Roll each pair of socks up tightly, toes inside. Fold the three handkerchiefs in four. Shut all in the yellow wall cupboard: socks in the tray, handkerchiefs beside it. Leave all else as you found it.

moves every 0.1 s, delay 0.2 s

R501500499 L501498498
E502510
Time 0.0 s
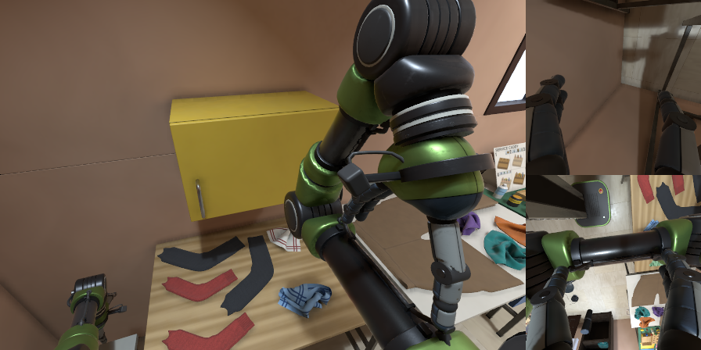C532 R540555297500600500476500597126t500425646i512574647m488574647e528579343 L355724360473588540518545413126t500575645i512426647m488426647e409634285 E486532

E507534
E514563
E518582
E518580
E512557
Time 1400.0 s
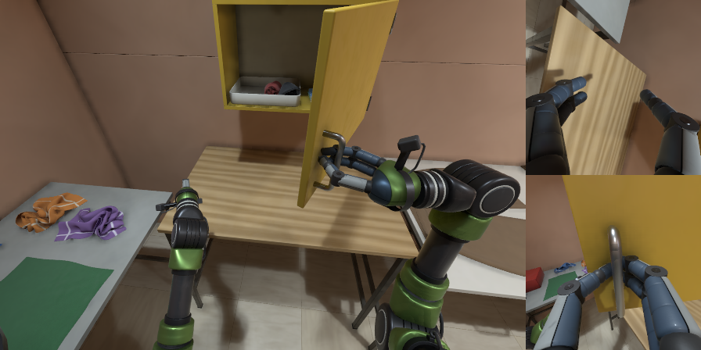C539 R528561338420500560560500580000t500495643i512506646m488505646e575642290 L435638389468562572492423563076t500547646i512455647m488455647e448662263 E507539

R474500516t500512494i500489495m500489495
R474500516500503500500t500520487i500482490m500483490
R474500517500503500500t500515491i500488493m500488493
R475499518500504500500t500507497i500494497m500494497
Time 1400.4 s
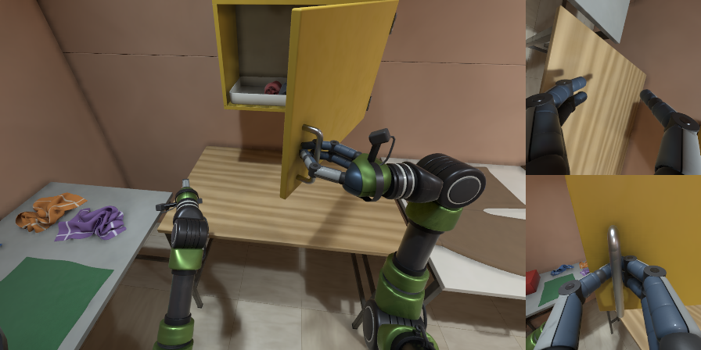C539 R520561344421500561561500579000t500498642i512503645m488503645e569641292 L435639389468562572492423563076t500547646i512455647m488455647e448662263 E507539

R475499519500505500500t500499501i500499500m500500501
R475499519500505500500t500495503i500503502m500503502
R476499519500505500500t500495502m500503501
R476500520500505500500
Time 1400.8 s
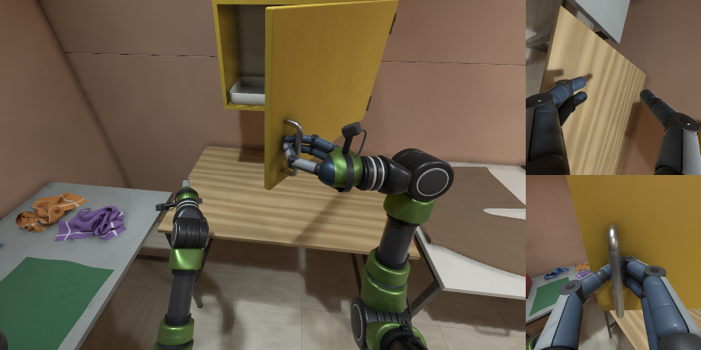C539 R512561350424500565565500576000t500498642i512504645m488503646e563641294 L435639389468562572492423563076t500547646i512455647m488455647e448662263 E507539

R478500520500505500500
R484499514
Rt500509496i500494497m500493497
Rt500518490i500486492m500485492
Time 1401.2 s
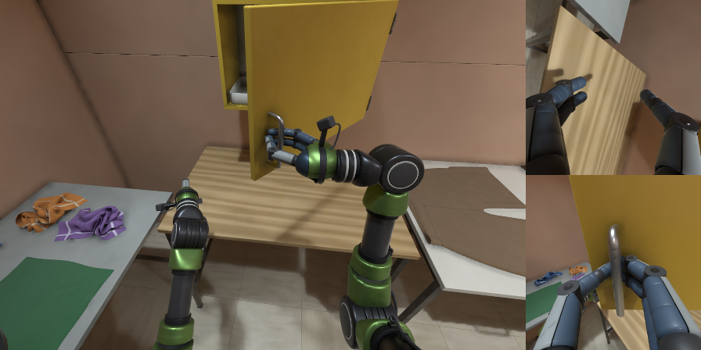C539 R504561357428500569569500572000t500494643i512505646m488506646e557640296 L435639389468562572492423563076t500547646i512455647m488455647e448662263 E507539

Rt500521487i500483490m500482490
Rt500513492i500488494m500488494
Rt500505498i500494498m500494498
Rt500499501i500499500m500499500
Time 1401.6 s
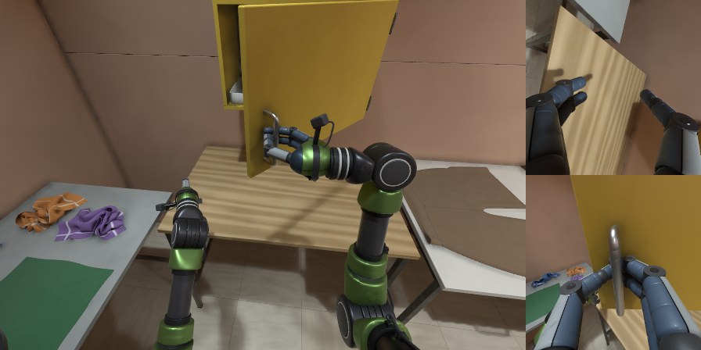C539 R503561359428500570570500572000t500500640i512502644m488502644e555639296 L435639389468562572492423563076t500547646i512455647m488455647e448662263 E507539

Rt500494503i500503502m500503502
R501500499i500503501
R502500499
hold
Rm500501500
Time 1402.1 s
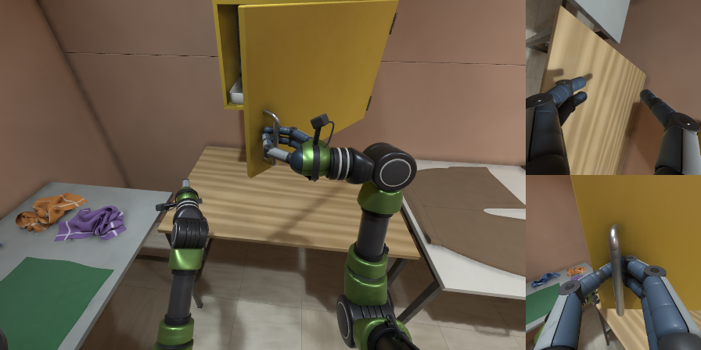C539 R503561359428500570570500572000t500496643i512505646m488504646e555639296 L435639389468562572492423563076t500547646i512455647m488455647e448662263 E507539

Rt500508496i500493497m500494497
Rt500517490i500485493m500486492
Rt500521487i500482491m500482490
R496499503500501500500t500513493i500489494m500489494
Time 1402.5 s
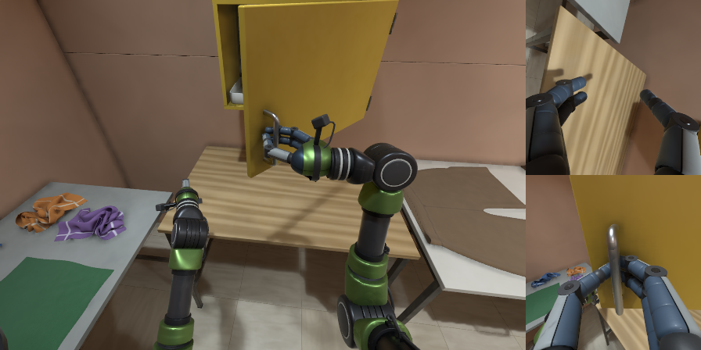C539 R503561359428500570570500572000t500496642i512504645m488504646e556639296 L435639389468562572492423563076t500547646i512455647m488455647e448662263 E507539

R489499510500503500500t500504498i500495498m500495498
R483499517500505500500t500498501i500501500m500500501
R479499521500506500500t500494503i500504502m500503502
R479500523500507500500i500503501m500503501
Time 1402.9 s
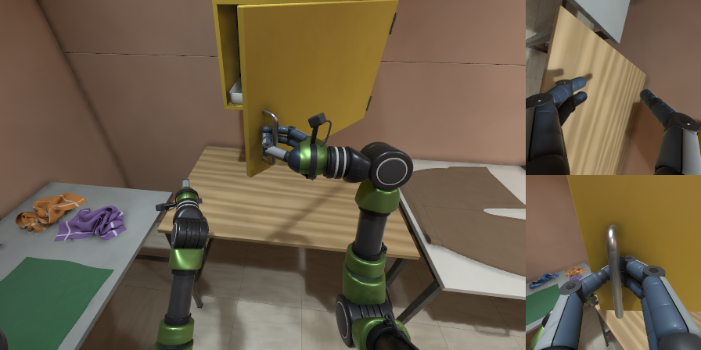C539 R501561361430500571571500570000t500499641i512503645m488503645e555639297 L435638389468562572492423563076t500547646i512455647m488455647e448662263 E507539

R479499523500507500500
R481499524501507500500
R482499524501507500500
R482500524500507500500t500508496i500493497m500493497
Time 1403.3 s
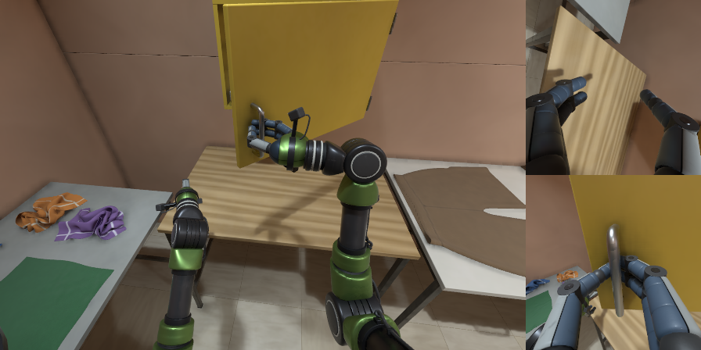C539 R494561369435500576576500565000t500495643i512506646m488505646e549638298 L435639389468562572492423563076t500547646i512455647m488455647e448662263 E507539

R483500525500507500500t500518490i500486493m500485493
R483499525500507500500t500521487i500482490m500482490
R484499525500507500500t500514492i500489494m500488494
R484499525500507500500t500505497i500494497m500494497
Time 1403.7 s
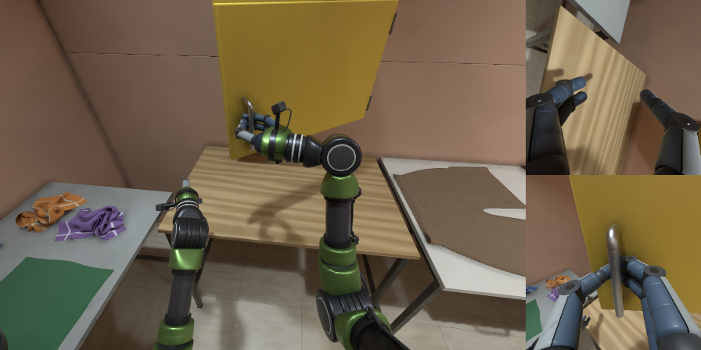C539 R489561378441500581581500559000t500499641i512503645m488503645e544636299 L435639389468562572492423563076t500547646i512455647m488455647e448662263 E507539

R485499525500507500500t500499501i500499500m500499500
R486499525501507500500t500494503i500503502m500504502
R488500525500507500500i500503501
R488499525500507500500
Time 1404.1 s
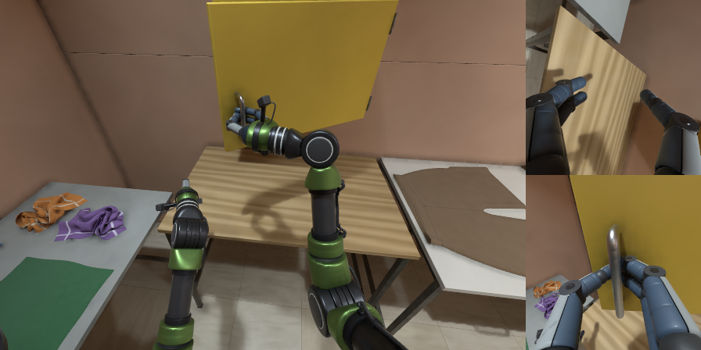C539 R483561387448500585585500552000t500498642i512503645m488503645e540633301 L435639389468562572492423563076t500547646i512455647m488455647e448662263 E507539

R489499525500507500500
R489499525500506500500
R490499524501506500500t500503498i500497499m500497498
R491499524500506500500t500513493i500489495m500489494
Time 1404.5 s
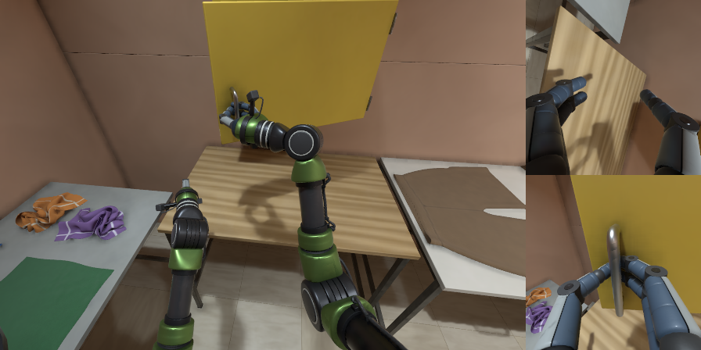C539 R479562396454500589589500546000t500494643i512506646m488505647e536630303 L435639388468562572492423563076t500547646i512455647m488455647e448662263 E507539

R491499524500506500500t500521487i500482491m500482490
R492498524500506500500t500517490i500485492m500485492
R493499524500506500500t500509495i500492496m500492496
R494499523501506500500t500501500i500498499m500497499
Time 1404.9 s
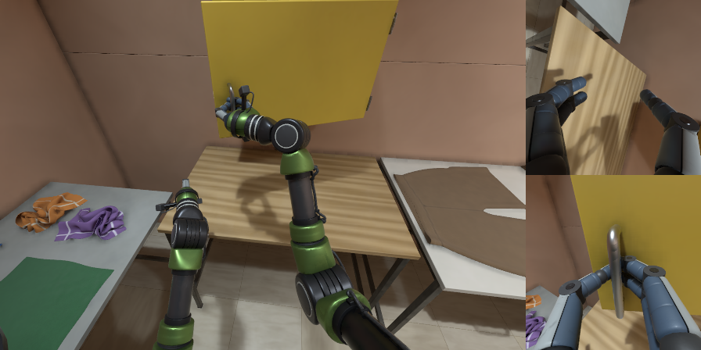C539 R476561404460500592592500540000t500500640i512502644m488502644e533626305 L435639388468562572492423563076t500547646i512455647m488455647e448662263 E507539

R494499523501506500500t500495502i500503501m500502501
R494499522500505501500t500494503i500504502m500503502
R495499522500505501500i500503501m500503501
R496499521500505500500
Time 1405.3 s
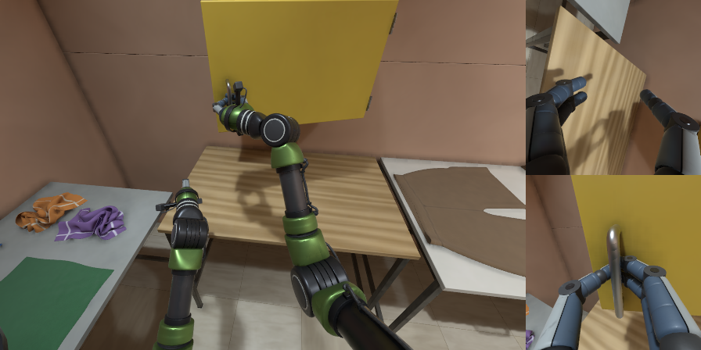C539 R474561413467500594594499533000t500497641i512504645m488503645e530622307 L435639388468562572492423563076t500547646i512455647m488455647e448662263 E507539

R497499521500505500500
R497499520500504500500t500508496i500493497m500493497
R497499519500504500500t500518490i500485493m500485493
R498499518500504500500t500521487i500482491m500482491
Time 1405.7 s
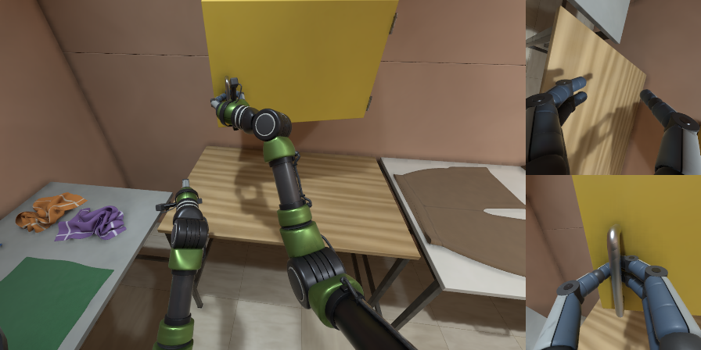C539 R472562420472500596596500528000t500494643i512506646m488505646e528617309 L435639388468562572492423563076t500547646i512455647m488455647e448662263 E507539

R498499518500504500500t500514492i500489494m500488494
R499499517t500505497i500495497m500495497
R499499516500503500500t500499501i500501500m500501500
R500498516t500494503i500504502m500504502
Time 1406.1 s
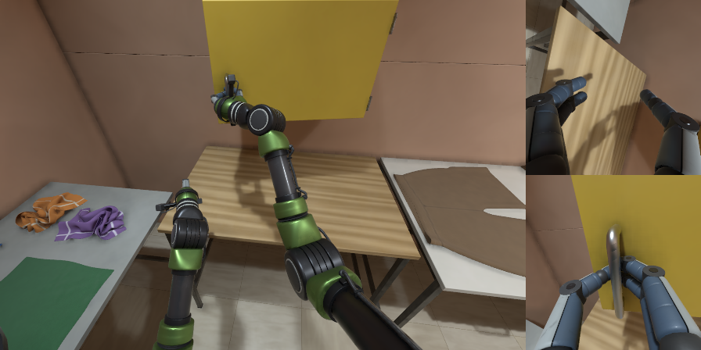C539 R471562427476500597597500524000t500500640i512502644m488501645e527613312 L435639388468562572492423563076t500547646i512455647m488455647e448662263 E507539

R500499515500503500500
R500498514m500502501
R500499513501503500500
R500499510t500503499i500497499m500497499
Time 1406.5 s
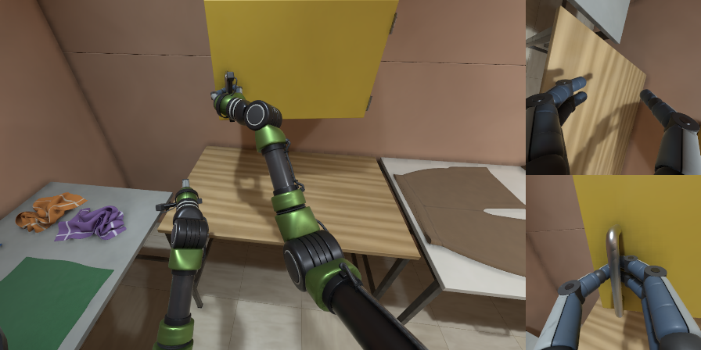C539 R471562433479501598598500521000t500495643i512506646m488505646e526608314 L435639388468562572492423563076t500547646i512455647m488455647e448662263 E507539

Rt500513493i500489495m500489495
Rt500521487i500482490m500483490
Rt500517490i500485492m500485492
R501498499t500509495i500492496m500492496
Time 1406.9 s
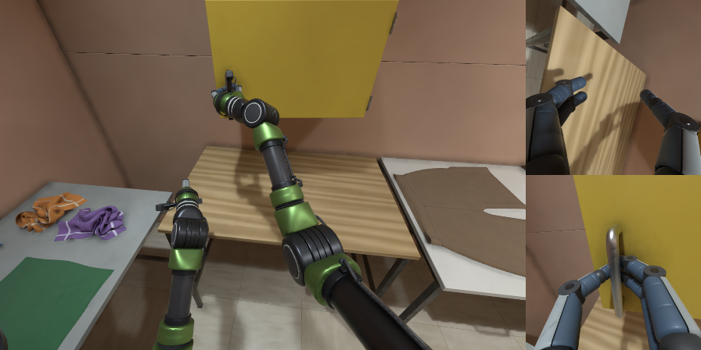C539 R471562436481500598598500519000t500498642i512503645m488503646e525605315 L435639388468562572492423563076t500547646i512455647m488455647e448662263 E507539

Rt500501500i500498499m500498499
Rt500495502i500503501m500502501
Rt500494502i500503501m500503501
R501499501t500495502m500503501
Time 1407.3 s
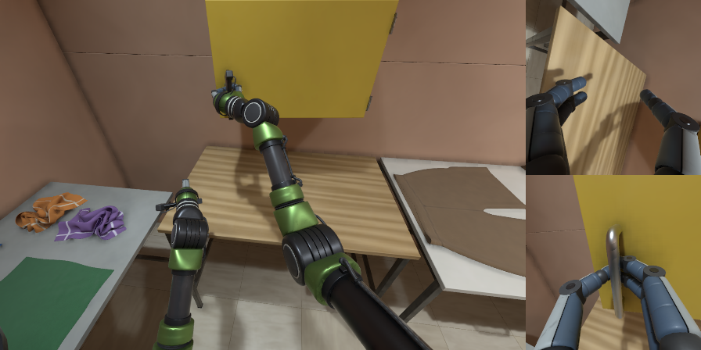C539 R471562437481500598598500519000t500499641i512503645m488503645e525605315 L435639388468562572492423563076t500547646i512455647m488455647e448662263 E507539

R501499503500501500500i500502501
R501499505
R501499506t500504499i500497499m500497499
R501499506500501500500t500514493i500489495m500489495
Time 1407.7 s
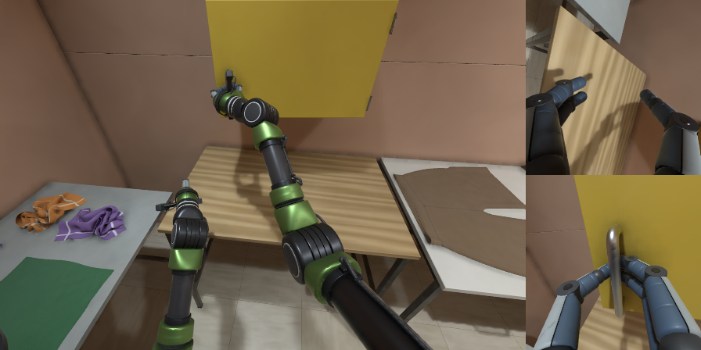C539 R471562438482500598598500518000t500494643i512506646m488505646e525604315 L435639388468562572492423563076t500547646i512455647m488455647e448662263 E507539

R501499506t500522488i500482491m500482491
R501499506500501500500t500517490i500485492m500485492
R501498506500501500500t500509495i500492496m500491496
R501498506t500502499i500497498m500497498
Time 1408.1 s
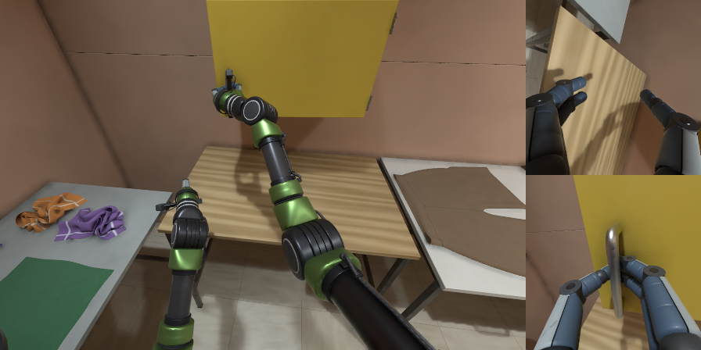C539 R471562440483500598598500517000t500500641i512502645m488502645e525602316 L435639388468562572492423563076t500547646i512455647m488455647e448662263 E507539

R501499506500501501500t500496502i500502501m500502501
R501499506t500495502i500503501m500503501
R501499506500501500500t500495502
R501498506
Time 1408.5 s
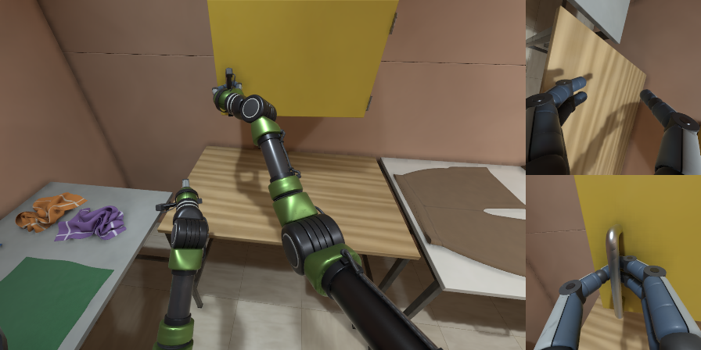C539 R471562443484500599599500516000t500498642i512504645m488504646e525599317 L435639388468562572492423563076t500547646i512455647m488455647e448662263 E507539

R501499506500502500500
R501499505
R501499505t500509496i500493497m500493497
R501498504t500518490i500486493m500486493
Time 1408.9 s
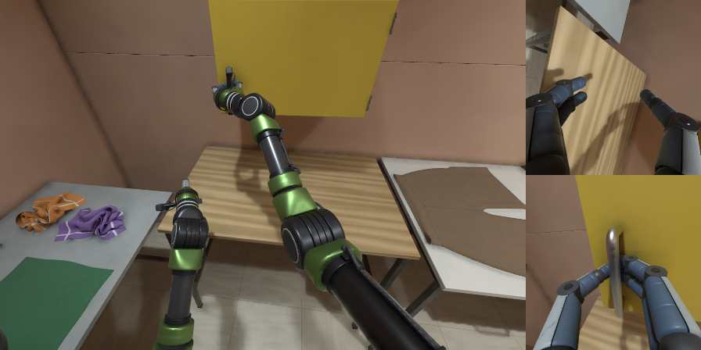C539 R471562445485500599599500515000t500494643i512506646m488505646e524596318 L435639388468562572492423563076t500547646i512455647m488455647e448662263 E507539

R502499504500501500500t500521487i500483491m500482491
R502499503t500513492i500489494m500488494
R502499502t500512494
R502498502t500517490i500485492m500485492
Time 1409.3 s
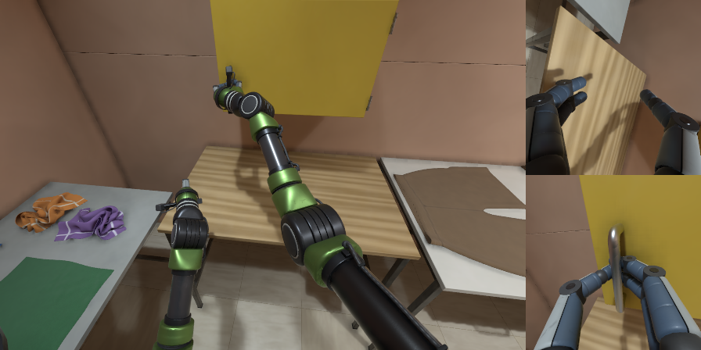C539 R471562447486500599599500514000t500499641i512502644m488502645e524593319 L435639388468562572492423563076t500547646i512455647m488455647e448662263 E507539

R502498502
R502498502
R502499501
R502499501m500484491
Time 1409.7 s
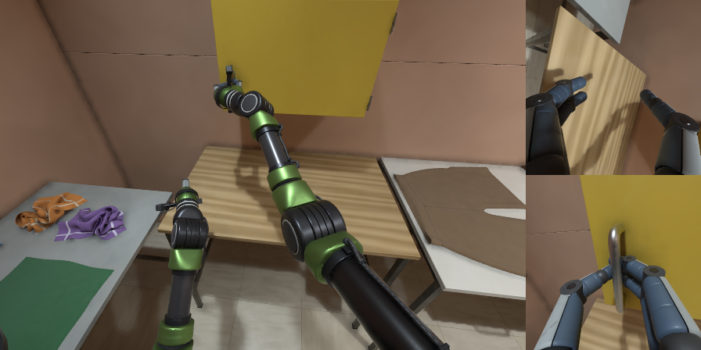C539 R471562449486500599599500514000t500500641i512502644m488502645e524591319 L435639388468562572492423563076t500547646i512455647m488455647e448662263 E507539

R502498501
R502498502
R502499502
R502499502i500485492
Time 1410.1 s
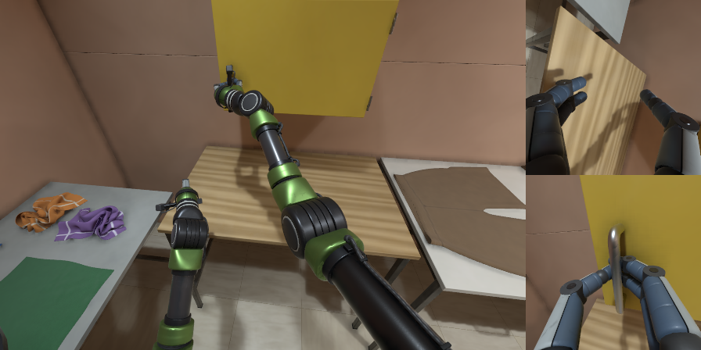C539 R471561450486500599599500514000t500500641i512502644m488501645e524589320 L435639388468562572492423563076t500547646i512455647m488455647e448662263 E507539

R501499502t500517491
R501498502
R501498502
R502499502t500516490
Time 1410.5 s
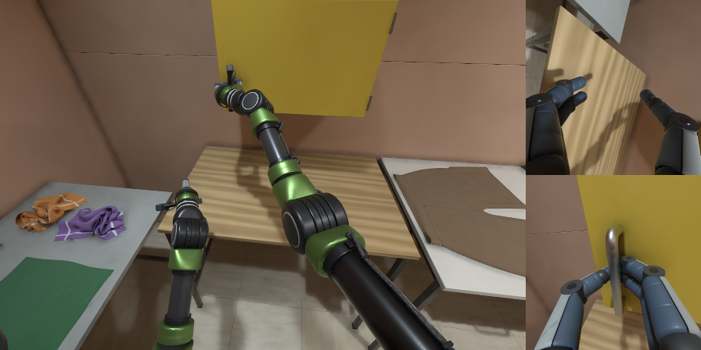C539 R471561451486500599599500514000t500501641i512502644m488501645e524587320 L435639388468562572492423563076t500547646i512455647m488455647e448662263 E507539

R502499502t500514492i500486493m500486493
R502499502t500508495i500492496m500491496
R501499498t500502499i500497499m500497499
Rt500496502i500502501m500502501
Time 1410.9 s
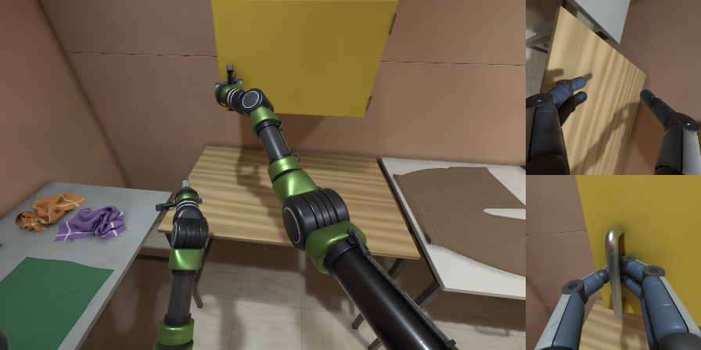C539 R471561453486500599599500514000t500501641i512502644m488501645e524584321 L435638388468562572492423563076t500547646i512455647m488455647e448662263 E507539

Rt500495502i500504502m500503502
R502499499i500503501m500503501
hold
Rt500497501
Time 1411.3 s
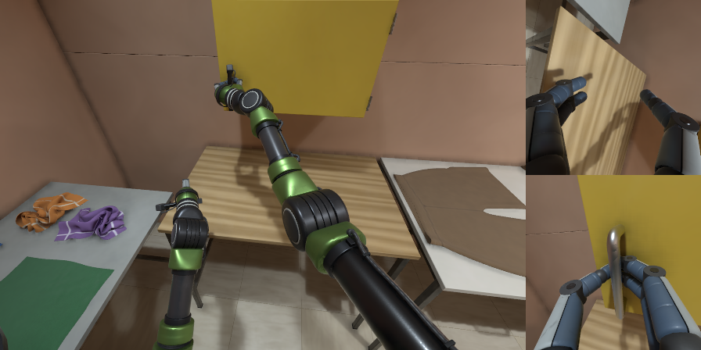C539 R471561452486500599599500514000t500497643i512504645m488503646e524585321 L435639389468562572492423563076t500547646i512455647m488455647e448662263 E507539

Ri500503501
R503499498m500503501
R503499495t500497501
R503499494t500496501i500504501m500504501
R502499494t500493502i500506502m500506502
Rt500491502i500507501m500508501
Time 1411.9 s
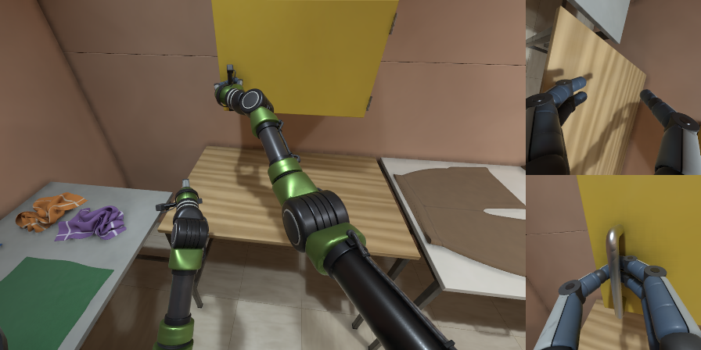C539 R471561452486500599599500514000t500496643i512505646m488504646e525586321 L435639389468562572492423563076t500547646i512455647m488455647e448662263 E507539

R501498496i500505501m500506501
Rt500493501i500506500m500507500
R502499497t500497500i500503500m500503500
Rt500495500i500505500m500505500
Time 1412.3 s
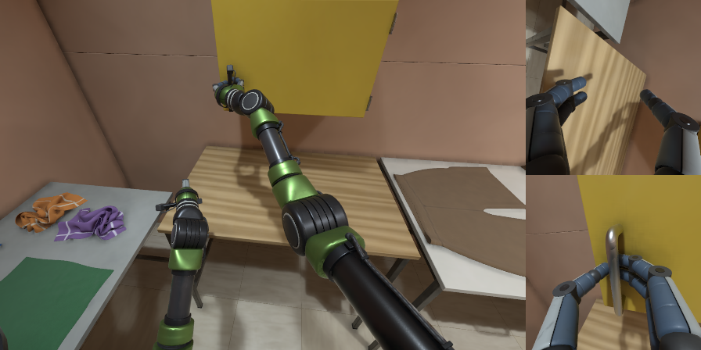C539 R471561451486500599599500514007t500487645i512511647m488512647e524588320 L435639388468562572492423563076t500547646i512455647m488455647e448662263 E507539

R502499497t500498500i500502500m500502500
R501499497t500495501i500505500m500505500
R501499496
Rt500498501i500503500m500503500
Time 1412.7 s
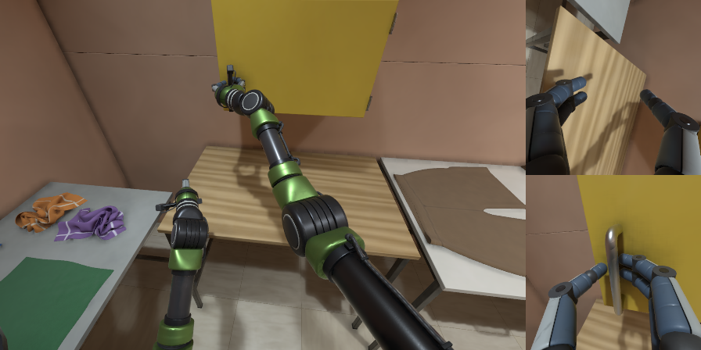C539 R471561451486500599599500514016t500483645i512516647m488516647e525588320 L435639388468562572492423563076t500547646i512455647m488455647e448662263 E507539

Ri500501500m500501500
Rt500498500i500503500m500503500
hold
hold
Ri500500499m500500499
